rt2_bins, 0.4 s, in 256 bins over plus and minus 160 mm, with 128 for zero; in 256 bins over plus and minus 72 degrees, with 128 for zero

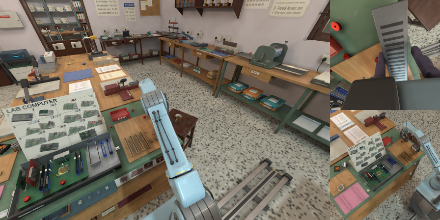R 759 -169 79, 17 -5 -98, -28 -96 0, 53. Base. Camera 14 139 666, 67 -41 -62, -52 -85 0

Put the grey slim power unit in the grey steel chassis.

0 128 128 128 128 128 128 209 128 128 128
